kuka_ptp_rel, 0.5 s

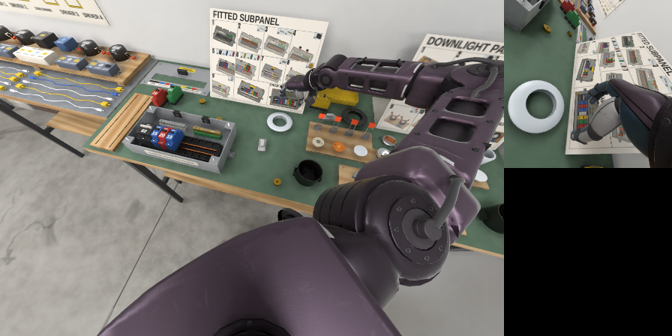R joints 107 84 -125 97 79 -29 -2, 489 -427 937, 15 -16 -98, 94 32 9, 59, tips 12 4 104, 20 75 105, 5 75 105, -8 34 55, -18 33 50. Torso joints 677. Base. Camera 106 -36 1379, 41 -23 -88, -50 -87 0

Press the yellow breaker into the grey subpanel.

PTP_REL {A1 1.63, A2 3.15, A3 5.09, A4 -10.20, A5 26.73, A6 -7.21, A7 -36.17}
GRIP(59.2)
